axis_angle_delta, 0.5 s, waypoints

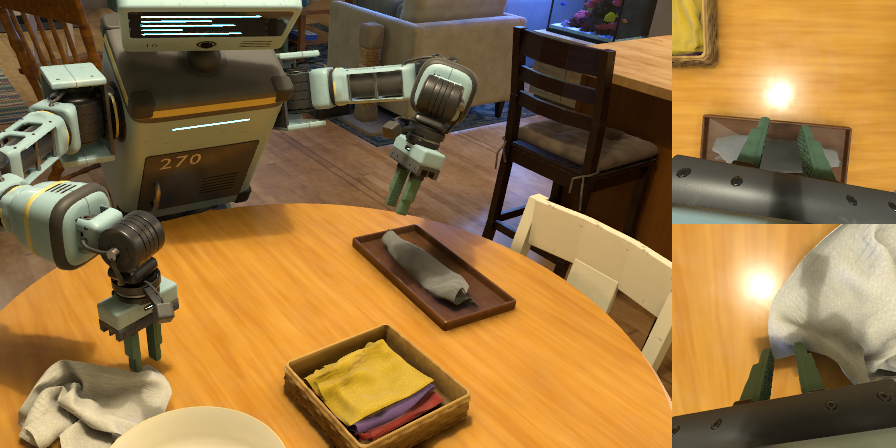R 611 -284 37, 1 0 -100, 38 -92 0, 26. L 557 220 176, 1 -35 -94, -98 16 -7, 35. Base. Camera 1450 -469 717, -75 47 -47, 51 86 5

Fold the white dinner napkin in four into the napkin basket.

right position: 0.0 0.0 -2.6; rotation: -0.03 -0.27 0.96 0.2
base: 0.0 0.0 0.0
